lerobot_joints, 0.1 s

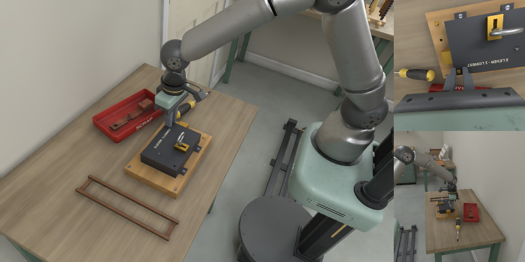R joints -25 33 -2 97 1 50 26, 535 216 80, 0 0 -100, 7 100 0, 14. Torso joints 478. Camera 268 756 665, 22 -66 -72, -90 -43 12
{"j1.pos": -24.9, "j2.pos": 33.1, "j3.pos": -1.8, "j4.pos": 96.9, "j5.pos": 1.3, "j6.pos": 49.8, "j7.pos": 26.3, "grip.pos": 13, "t1.pos": 477.7}

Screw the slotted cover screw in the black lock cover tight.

{"j1.pos": -20.1, "j2.pos": 33.2, "j3.pos": 4.7, "j4.pos": 96.8, "j5.pos": -3.2, "j6.pos": 49.9, "j7.pos": 3.3, "grip.pos": 13, "t1.pos": 477.7}
